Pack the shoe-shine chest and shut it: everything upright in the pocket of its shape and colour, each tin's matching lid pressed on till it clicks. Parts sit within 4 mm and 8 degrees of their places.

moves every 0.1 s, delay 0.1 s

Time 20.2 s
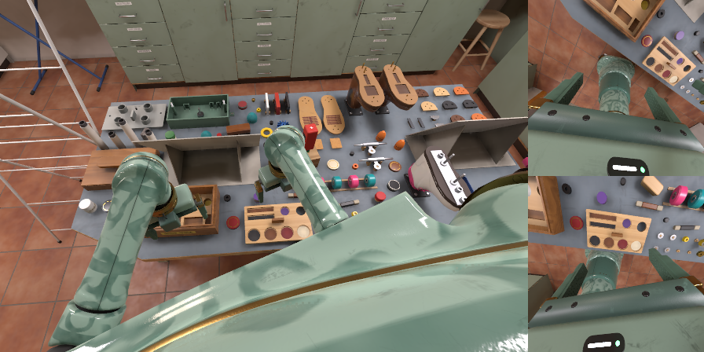C560 R509663333501600500590499543110e542611269 L448644301501600499590500543110e431607232 E475560

hold
Re509500505
Re523500513
Re531499520
Re533497523
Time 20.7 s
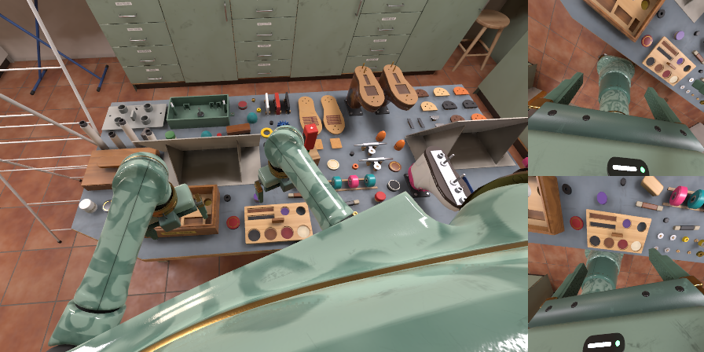C560 R509663333501600500590499543110e550611274 L448644301501600499590500543110e431607232 E475560

R500499499e532494525
Re531491528
Re529488530
R502499501e524488525 L498498500
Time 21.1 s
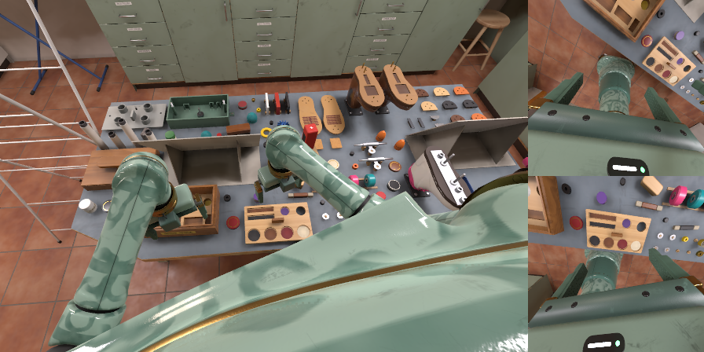C560 R509663333501600500590499543110e563607286 L448644301501600499590500543110e431607232 E475560

R506496504e516491515 L495494501
R513491508 L488489502
R522485514 L480482504
R530481518 L473476505e477492510
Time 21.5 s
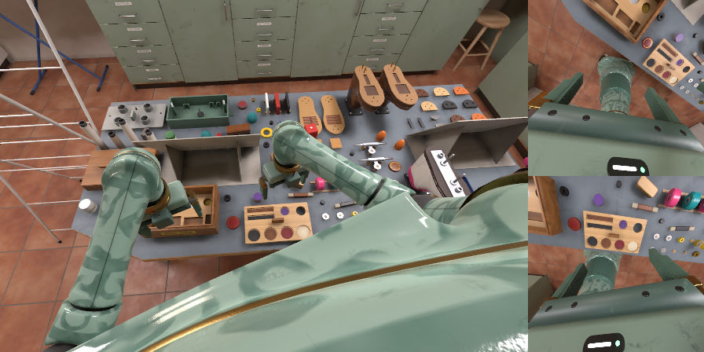C560 R514659337501600500590499543110e570603291 L443639302501600500590499543110e429607234 E475560

R535477520 L468472506e453483513
R539475519 L464470507500500501500e439473515
R540474516 L463470506e437465513
R541473511 L463469505e442460511
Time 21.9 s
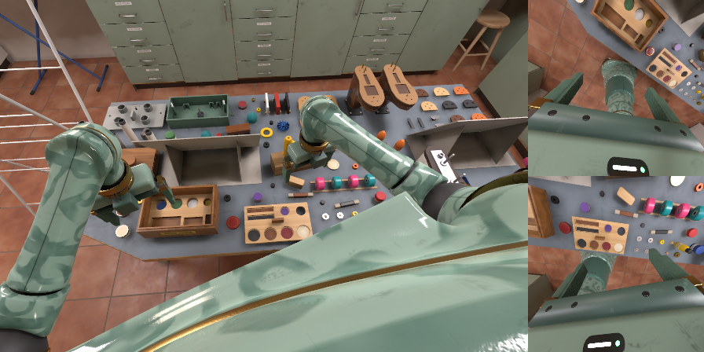C560 R531648345500600500590500543110e582598294 L428627304500600500590500543110e406596239 E475560

R543472505 L464469505e449457509
R543471500 L466470505e458458506
R542472495 L469473505e467462504
R541472489 L474478504e477471502
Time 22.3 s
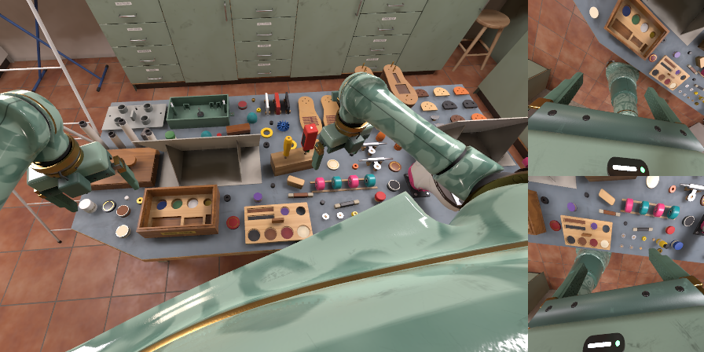C560 R549636346500600501590500543110e598588293 L413614307500600501590500543110e387578241 E475560

R540473484 L483485503e487482502
R538474479e536471478 L491492501e495492502
R537474475e532473472 L497497500
R534476473499500500500e526478468
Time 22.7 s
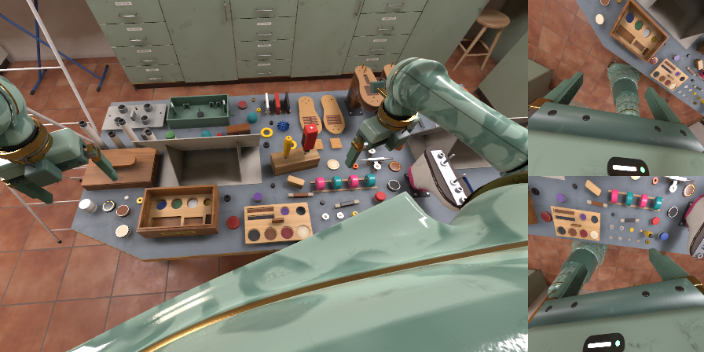C560 R566624338500600501590500543110e614576283 L408610308500600501591499543110e384574241 E475560

R530479473e519484467
R524483477e513490470
R517489484
R510495491
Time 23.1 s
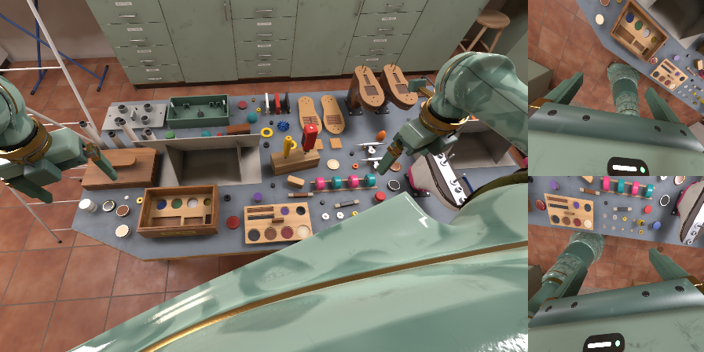C559 R576616329500600500590500543110e620571271 L408609308500600501590499543110e384574242 E475560

R504498496
hold
hold
hold
R500501500 L500500499
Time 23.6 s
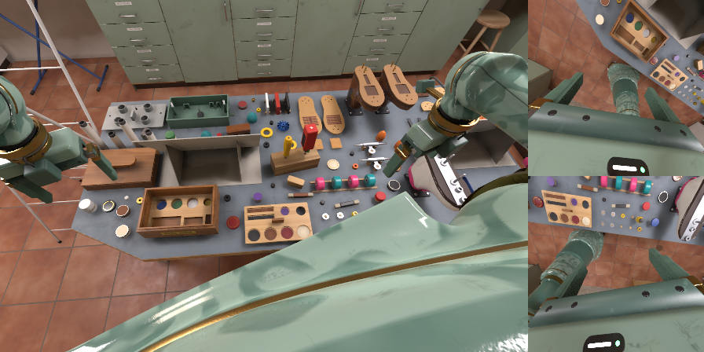C560 R577616327500600500590500543110e620570270 L408609308500600501590500543110e384574241 E475560

R500503500e503497501 L500503499499500500500e496497501
R500506499e506495502 L500507500e493495501
R500510500e507497503 L500510500e492497500
R500514500e506501503 L499513499e492502499
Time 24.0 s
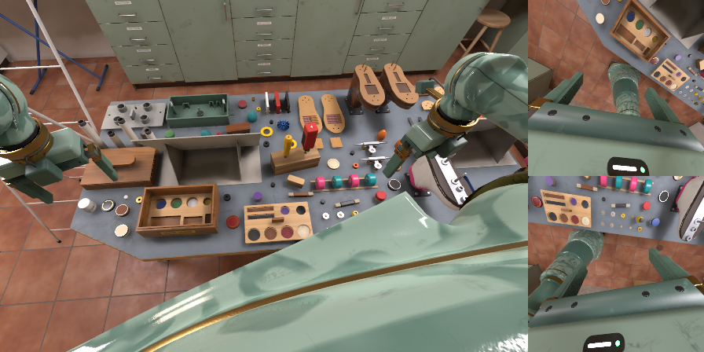C560 R577616327500600500590500543110e622567271 L408610308500600500591500542110e381570242 E475560

R501517500e505506502 L500517499e493507500
R500519499e504510502 L500520499e494510500
R500522500e503513502 L500523500e495513500
R500526500e502515501 L500526500e497516500
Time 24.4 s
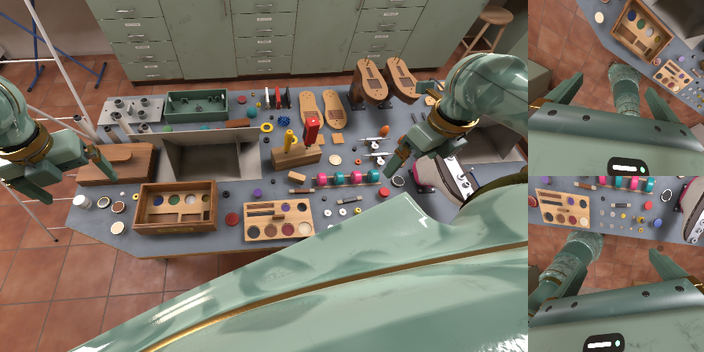C560 R577616327500600500590500543110e624562272 L408610308500600500591500542110e379566242 E475560

R500525500e502515501 L500524500e497516500
R500521499e502515501 L500521499e497515500
R500518499e501516501 L500519499e497515500
R500519500e501517501 L500519499e497515500
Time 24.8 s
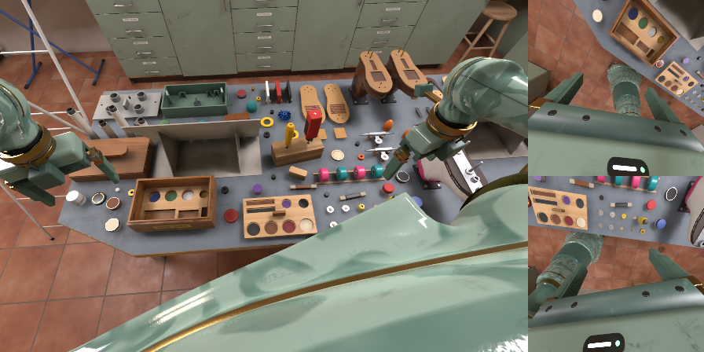C560 R577617327500600500590500543110e624560272 L408611308500600500591500542110e378564241 E475560

R500520500e501517501 L500520500e498516501
R500521500e501517501 L500521500e498517501
R500520500e501517501 L500520500e498516501
R500520500e500518500 L500520499e498517501
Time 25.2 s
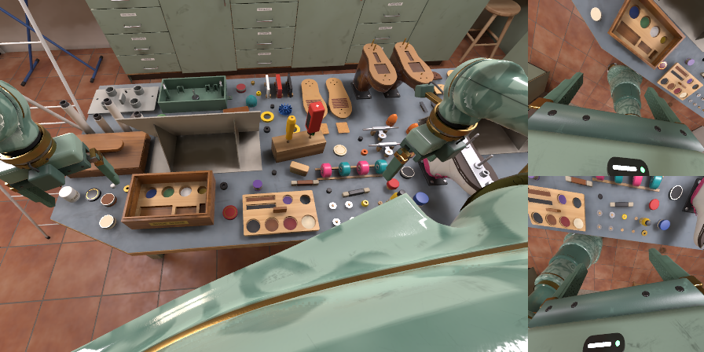C560 R577618327500600500590500543110e625558272 L408611307500600500591500542110e377562241 E475560

R500520499e500517500 L500520499e498517501
R500520499e501517500 L500520500e498516501
R500519500e500517501 L500519500500499500500e498516501
R500517500e500517501 L500517500e497515501
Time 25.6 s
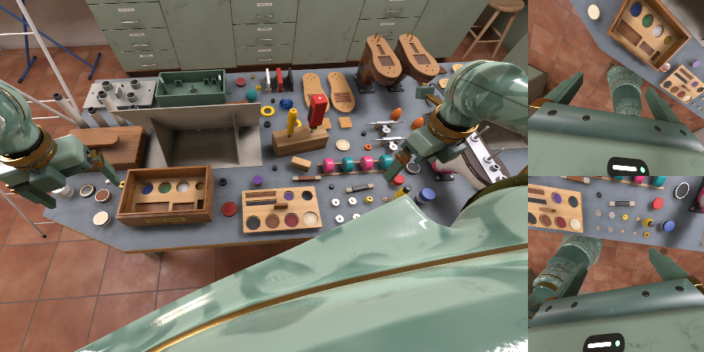C560 R578618326500600500590500543110e625558272 L409612307500600500590500543110e377561241 E475560

R500518500e500518500 L500519499e497517501
R500520500e500519500 L500520499e497518501
R500521499e500519500 L500521500e498518501
R500521499e500519500 L500521500e498518501
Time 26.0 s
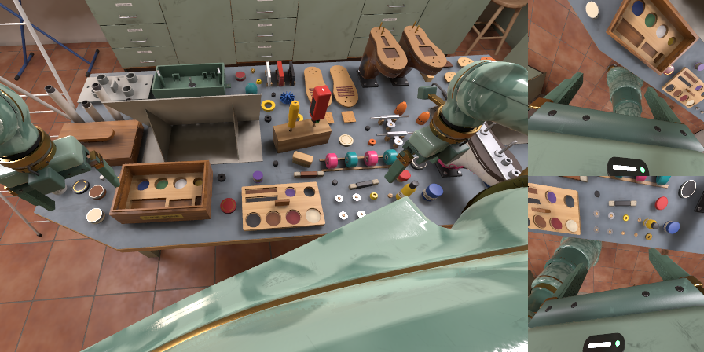C560 R578618325500600500590500543110e626556271 L409612306500600500590500543110e376559240 E475560

R500519500e500519500 L500519500e497517501
R500520500e500519501 L500520499e497518502
R500521500e500520500 L500522499e497519502
R500522500e499521500 L500522500499500499500e497519502
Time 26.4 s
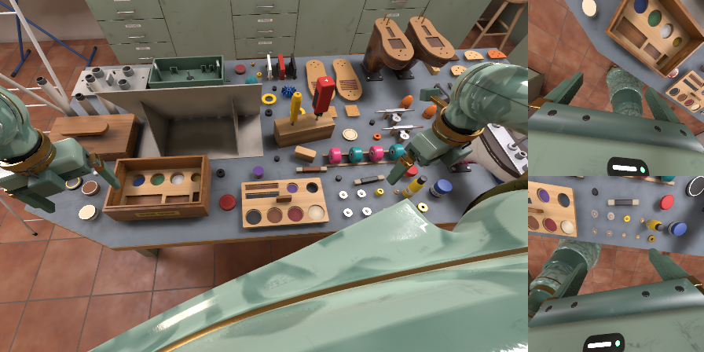C560 R579617323500600500590500543110e627555269 L410611304500600500590500543110e375558239 E475560

R500521500e499520500 L500521500e497519502
R500521500e499520500 L500521500500500500500e497519501
R500521499e499520500 L500521499e497519501
R500520499e499519500 L500520499e497518502
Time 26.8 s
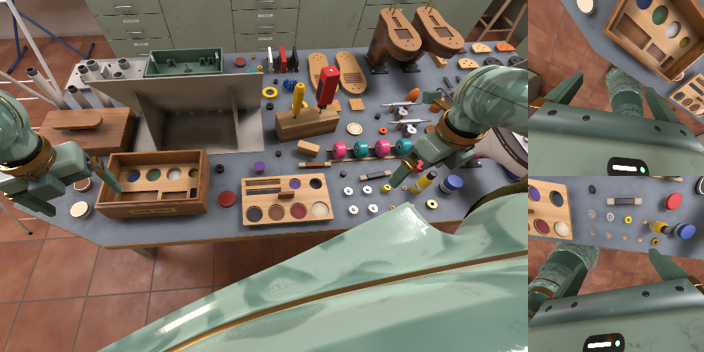C560 R580618322500600500590500543110e627555267 L411611302500600500590500543110e375557238 E475560

R501520500e499519500 L500520500e496517502
R501521500e499520500 L500521500e496518502
R500522500e499520500 L500522499e496519502
R500521499e499520500 L500521500e496519502
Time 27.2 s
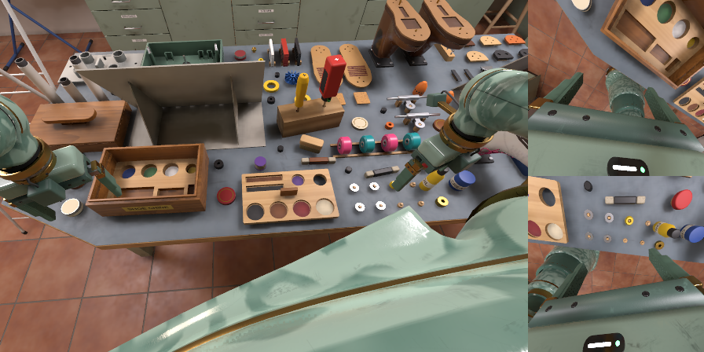C560 R581617319500600500590500543110e628554265 L412611300500600500590500543110e374555237 E475560

R500520499e499519499 L500520500e496517503
R500518500e499518499 L500518499e496516503
R500515500e499517500 L500514499e495514503
R500511500e499513499 L500511500e496510503
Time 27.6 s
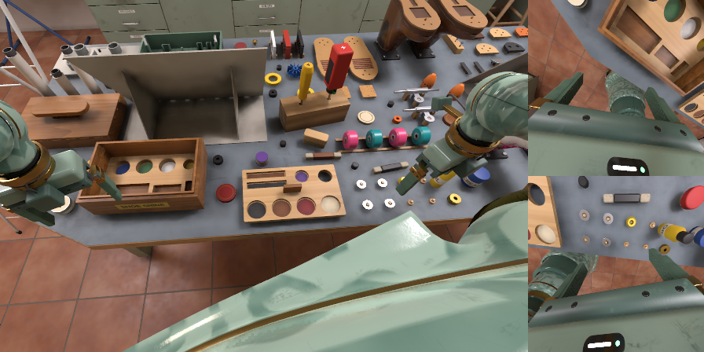C560 R582616317500600500590500543110e629552262 L413610297500600500590500543110e374553236 E475560

R500508499 L500507500e497505502
R500504499 L500503499e499500501
Le500499500
hold
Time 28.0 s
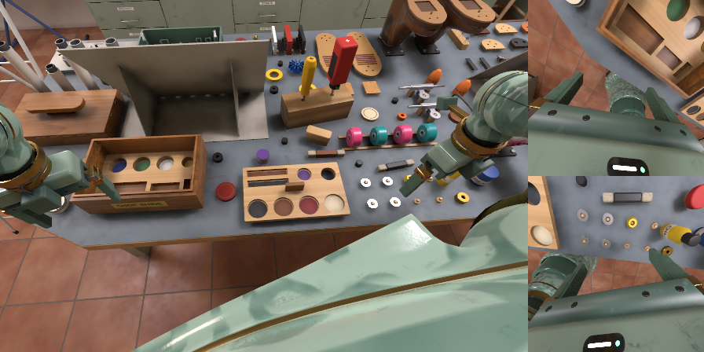C560 R582615316500600500590500543110e629552261 L413609297500600500590500543110e373551235 E475560

hold
L500501500
hold
B501501500
B505503499
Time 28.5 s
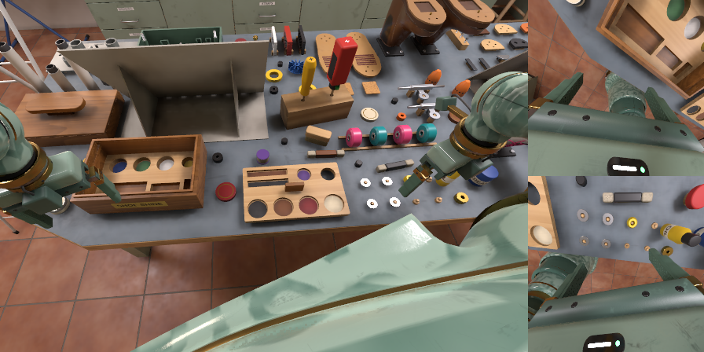C560 R582616316500600500590500543110e629552261 L413609297500600500590500543110e373551235 E475560

B510506499
B514509499
B518512498
B523515497
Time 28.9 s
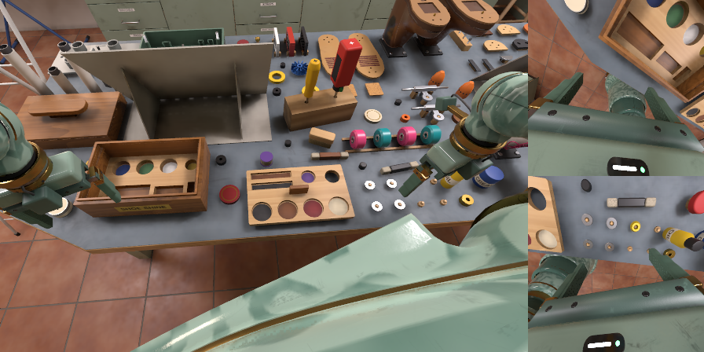C560 R582616316500600500590500543110e628552261 L413609297500600500590500543110e372551236 E475560

B526517497
B528519497
B530520496
B531520496
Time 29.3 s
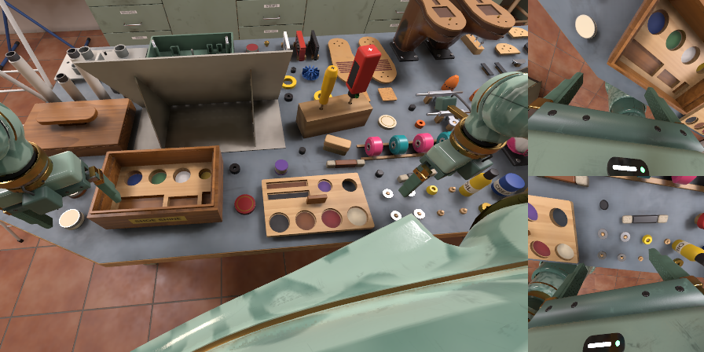C560 R582616316500600500590500543110e627552262 L413609297500600500590500543110e371551237 E475560

B531520497
B529519497
B528518497
B526517497
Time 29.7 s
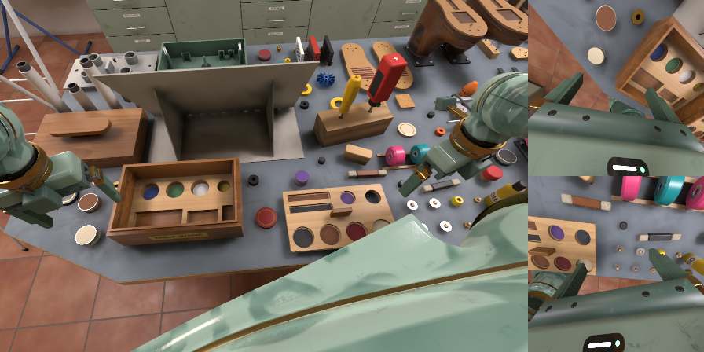C560 R582616316500600500590500543110e628552261 L413609297500600500590500543110e372551236 E475560

B522515497
B518512498
B514509498
B509506499
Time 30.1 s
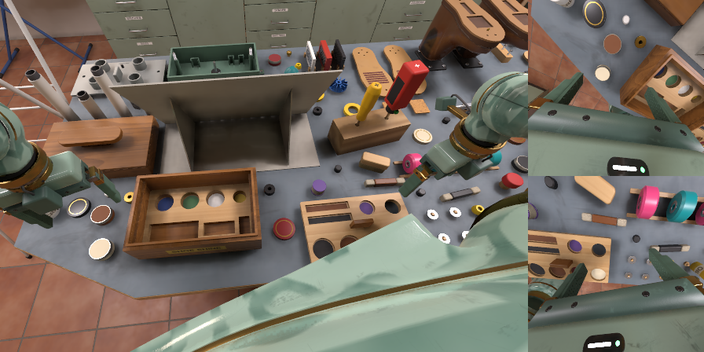C560 R582616316500600500590500543110e629552261 L413609297500600500590500543110e373551236 E475560

hold
hold
hold
hold
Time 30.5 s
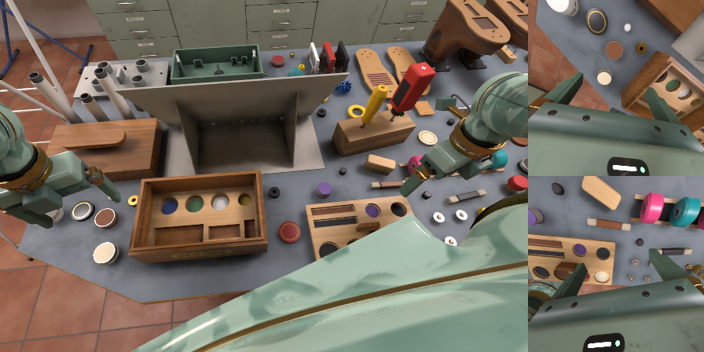C559 R582616316500600500590500543110e629552261 L413609297500600500590500543110e373551235 E475560

hold
hold
hold
R507499499500500500496e498507492 L495501501500500500496
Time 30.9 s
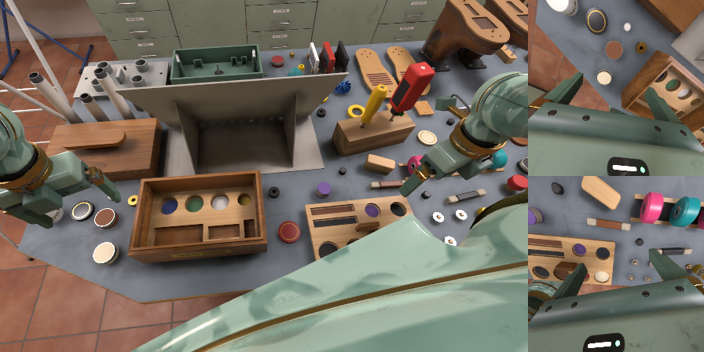C560 R582616316500600500590500543110e629552261 L413609297500600500590500543110e373551235 E475560

R515498498500500500485e496514482 L487503503500500500485
R527496497e491525472 L476506505
R539495496500500500488e486532467 L465508507500500500487
R548495495e483532469 L458510510
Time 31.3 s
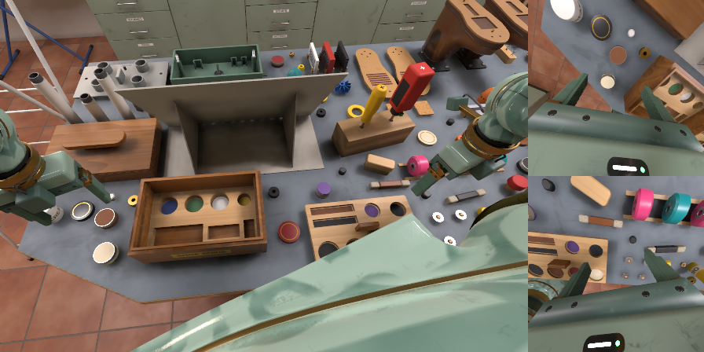C560 R591614315500600500590500543084e625562250 L405611298500600500590500543083e372552233 E475560

R552494494500500499487e487520476 L453512511501499500486
R553494494e492509484 L452512511
R554494494500500499487 L453512511501500501491
R555494494 L458512510
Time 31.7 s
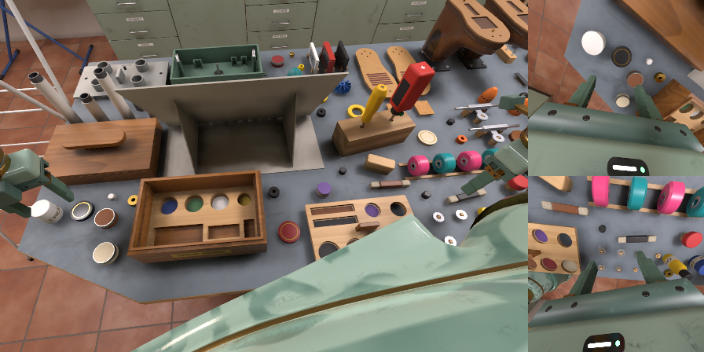C560 R614612313499600500590501543058e621568241 L385617303501600500590500543059e372554231 E475560

R554493494500500499487 L467513508
R554493495e500502504 L480515505
R553494495500500499492 L492515502
R545496496 L498509501
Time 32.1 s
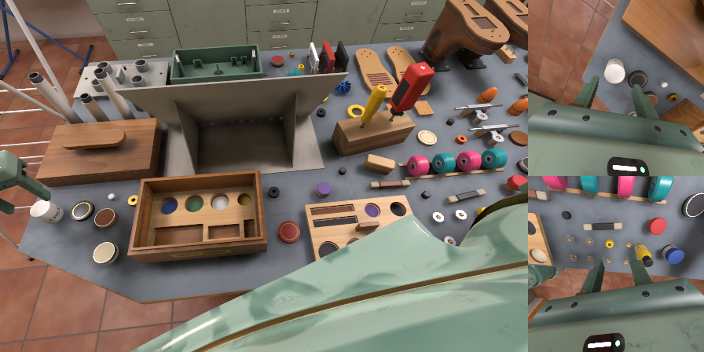C560 R637609311499600500590501543036e621568242 L373623305500600500590500543059e374557233 E475560

R536499497 L500503500500500500500
R522506498
R510512500 L500500500
R503509501
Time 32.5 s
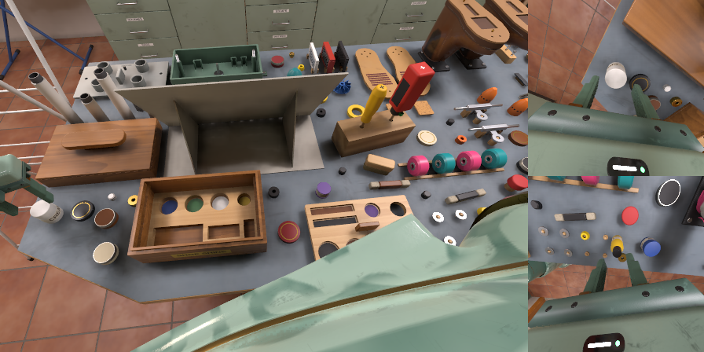C560 R650611310499600500590501543036e621570245 L372625305500600500590500543059e374558233 E475560

R501503500
R500500500
hold
hold
R499504500 L499505501500499500500
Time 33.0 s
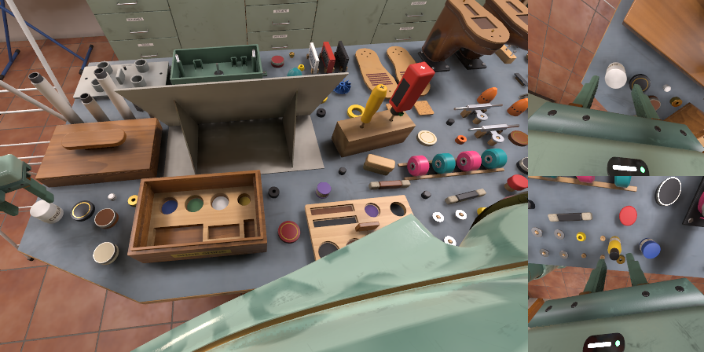C560 R650612310500600500590500543036e620571245 L373625305500600500590500543059e374558233 E475560

R497508500 L499511501
R498514500e492514501 L499517501
R499518500 L500521500
R500516500 L500519500
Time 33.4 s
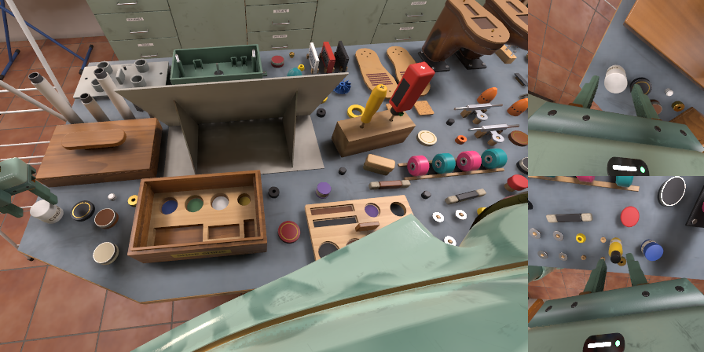C560 R649617310500600500590500543036e618575246 L372631306500600500590500544059e376561234 E475560

R500511499 L500512500
R500506499 L500506500
R500502500501500500500
L500500500
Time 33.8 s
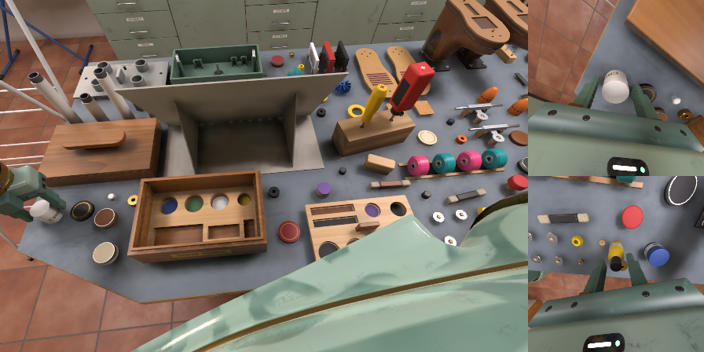C560 R649621310500600500590500543036e616577246 L372635306500600500590500544059e377563235 E475560

R500499500500500500478 L501500500501500500478
hold
L500499499500500500500
hold
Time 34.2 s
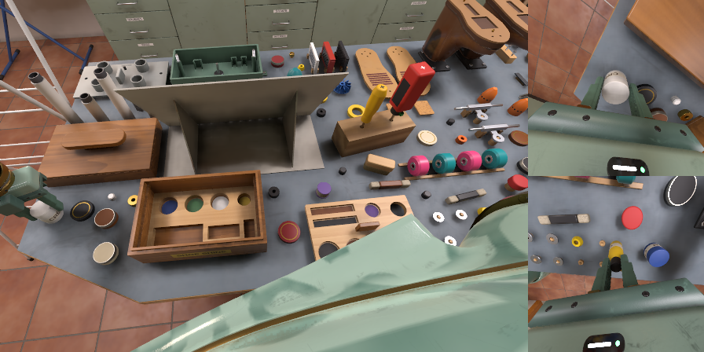C560 R649621310500600500590500543018e617577246 L372636306500600500590500544041e377563234 E475560

hold
R500499499500500500494 L500499500500500500494
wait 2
R500500500
L500499500
L500493500
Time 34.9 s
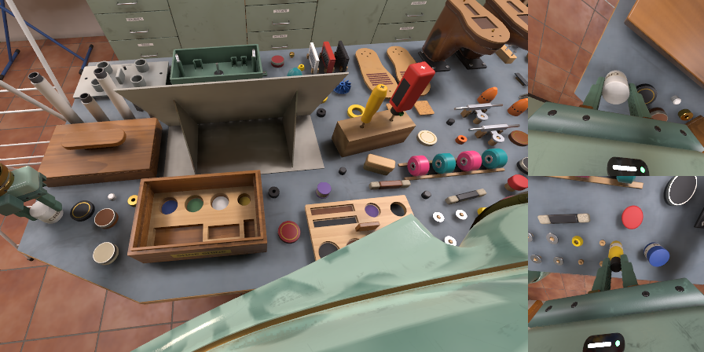C560 R649621310500600500590500543018e617577246 L372635305500600500590500544041e377563234 E475560

L500485500
L502472500
L507463499
L519462500
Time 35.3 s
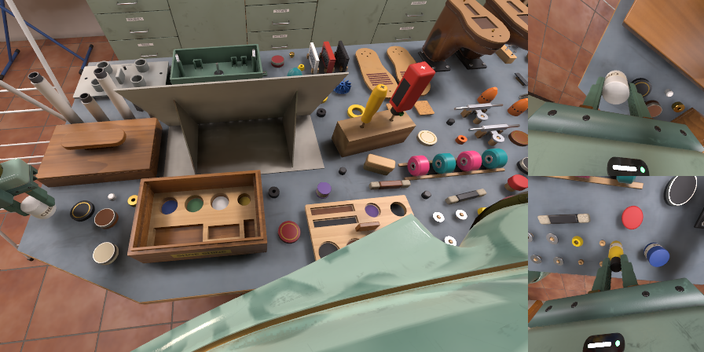C560 R649621310500600500590500543018e617577246 L374624306500600501590500544041e374558233 E475560

L532467501
L543478502
L551487503
L554491503
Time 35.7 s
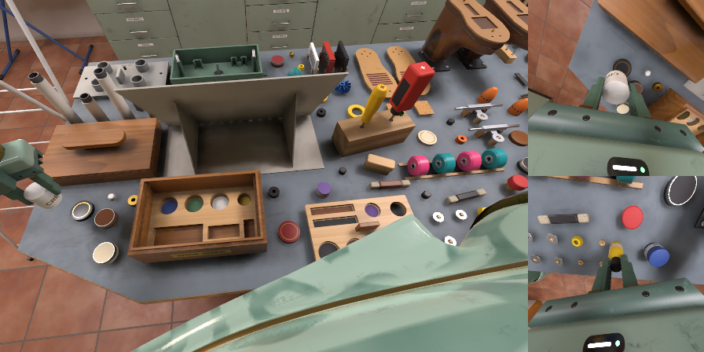C560 R649621310500600500590500543018e617577246 L391614307500600501590500544041e374554236 E475560

L554492503
L553492503
L554492502
L553492503
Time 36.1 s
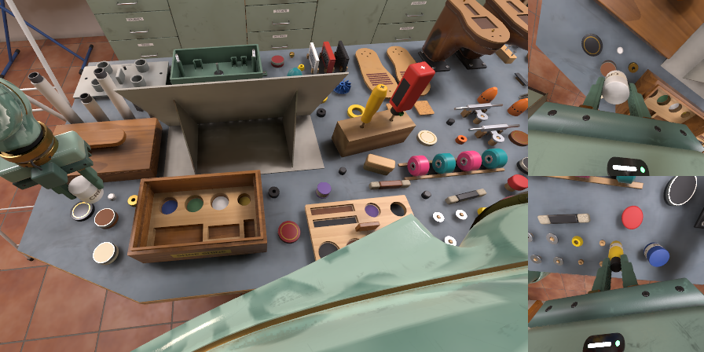C560 R649621310500600500590500543018e617577246 L415610309500600500590500544041e378553245 E475560

L553493503
L553492503
L553492503500500500500
L553492504
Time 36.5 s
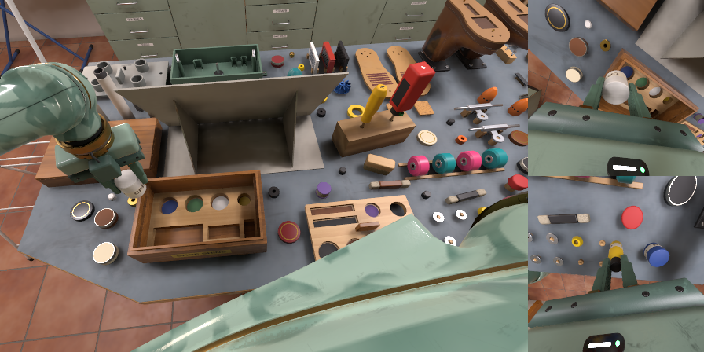C560 R649621310500600500590500543018e617577246 L438607310500600500590500544041e387551258 E475560

L553492504
L552495503e533498527
L550501503e535503524
L543515503e532512518
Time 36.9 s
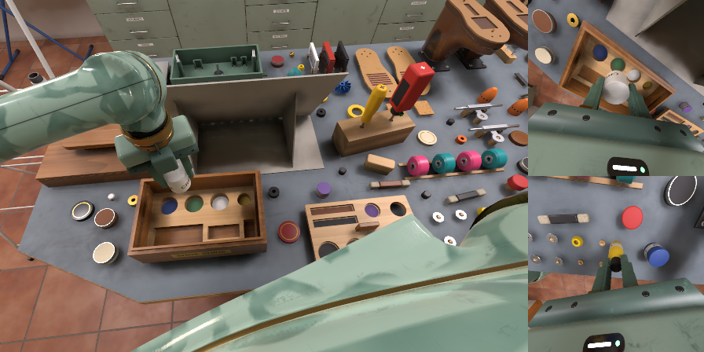C560 R649622310500600500590500543018e616577246 L461606312500600500590500544041e401550270 E475560

L533528502e528521511
L520538501e520527502
L508540500501501500500e512528495
L502534499
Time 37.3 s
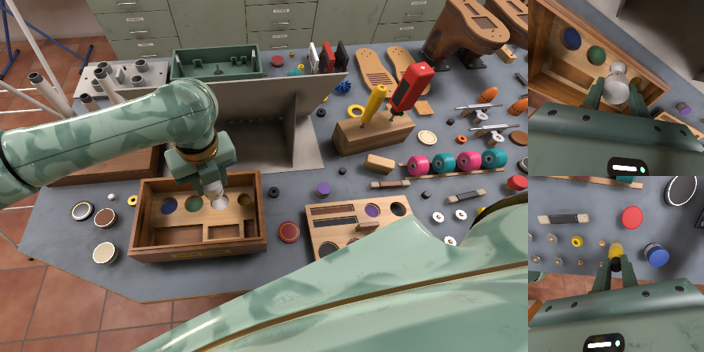C560 R649622310500600500590500543018e616577246 L471621313500600500590500544041e411560272 E475560

L499524499
L499513500
hold
L499500500
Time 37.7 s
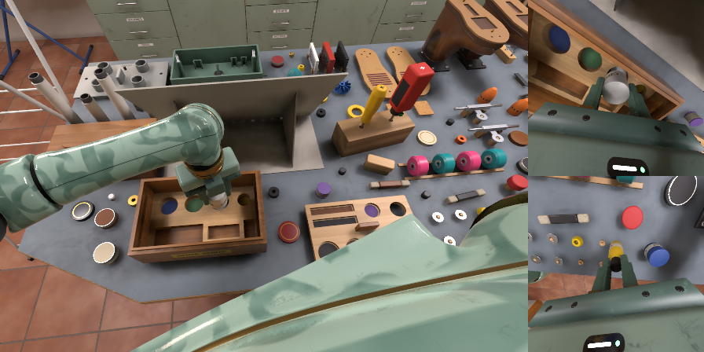C560 R649622310500600500590500543018e616578246 L471628313500600500590500543041e412564271 E475560

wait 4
L500500500
L500502500
L501503501
L501503502
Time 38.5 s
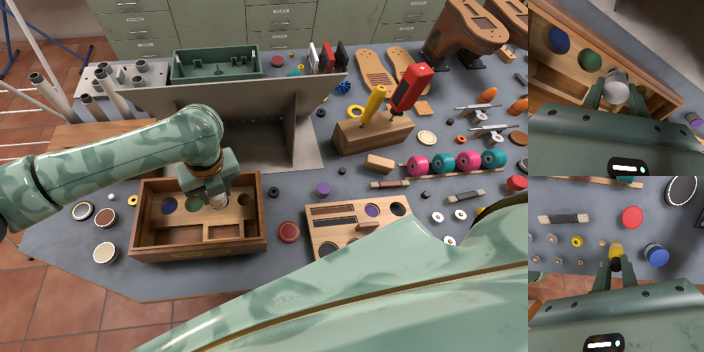C560 R649622310500600500590500543018e616577246 L471628313500600500590500543041e412565271 E475560

L501504501
L501505500
L500505500
L500505500
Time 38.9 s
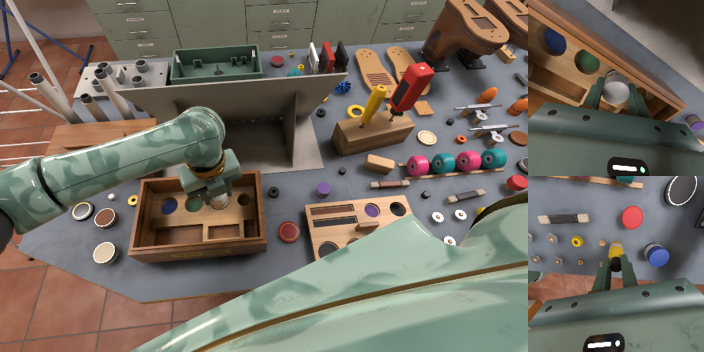C560 R649622310500600500590500543018e616577246 L472631314500600500590500543041e413566271 E475560

L500504499
L500504499
L499504500
L500504500
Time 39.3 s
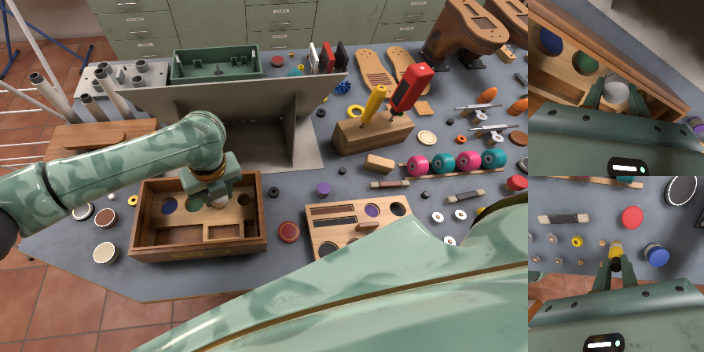C560 R649622310500600500590500543018e616577246 L472633314500600500590500543041e414567270 E475560

hold
hold
L500501499499500500510
hold
